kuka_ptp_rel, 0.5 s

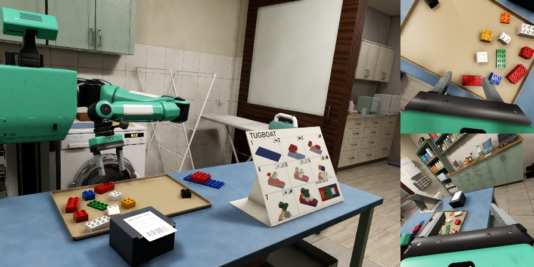R joints 41 65 -38 136 37 -44 -116, 570 -209 227, 83 48 -27, 39 -86 -33, 110. L joints 83 47 -87 130 -115 95 99, 493 182 80, 32 10 -94, 29 -96 0, 74. Torso joints 584. Base. Camera 1438 -189 431, -77 61 -20, 61 79 8

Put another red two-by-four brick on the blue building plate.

R: PTP_REL {A1 -0.07, A2 0.08, A3 0.05, A4 0.05, A5 -0.01, A6 0.07, A7 0.04}
L: PTP_REL {A1 -1.83, A2 -4.42, A3 -0.89, A4 -0.97, A5 -1.75, A6 2.29, A7 8.18}
